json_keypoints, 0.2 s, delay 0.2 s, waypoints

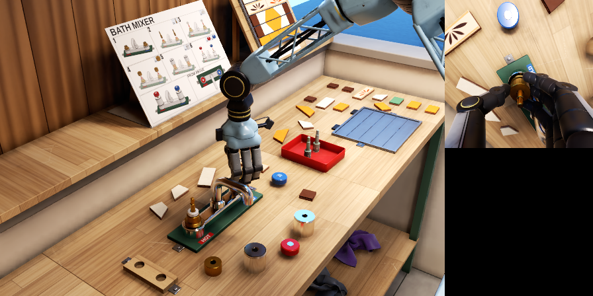R 758 -163 85, 0 0 -100, -84 54 0, 34, tips 0 -27 175, 30 16 175, 0 30 179, -30 16 175. Camera 110 794 820, 52 -70 -49, -81 -59 -2
{"arm": {"points": [758.1, -163.5, 205.4, 780.7, -177.9, 85.4, 735.5, -148.8, 85.4], "thumb": [0.0, -26.9, 174.9], "index": [30.3, 15.7, 175.1], "middle": [0.0, 30.1, 178.5], "ring": [-30.3, 15.9, 174.8]}}

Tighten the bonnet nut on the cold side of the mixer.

{"arm": {"points": [755.8, -161.6, 206.2, 760.2, -181.4, 86.3, 752.4, -142.9, 86.1], "thumb": [0.0, -8.7, 168.3], "index": [30.3, 15.5, 175.1], "middle": [0.0, 11.8, 173.4], "ring": [-30.3, 15.8, 175.0]}}
